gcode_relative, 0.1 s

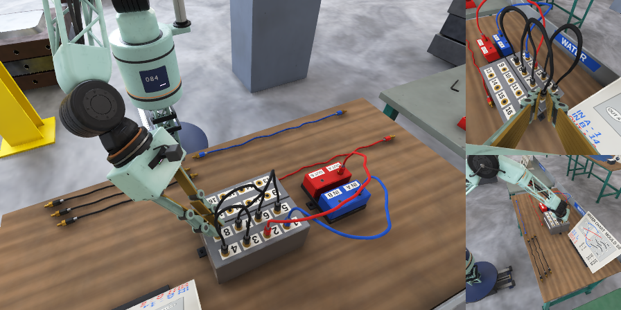R 1051 -50 161, 40 41 -82, 72 -69 1, 14. Base. Camera 1355 -116 721, -63 26 -73, 41 91 -3

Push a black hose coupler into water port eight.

G91 G1 X0.2 Y-0.1 Z-3.2 A0.0 B0.0 C0.0 S0.1
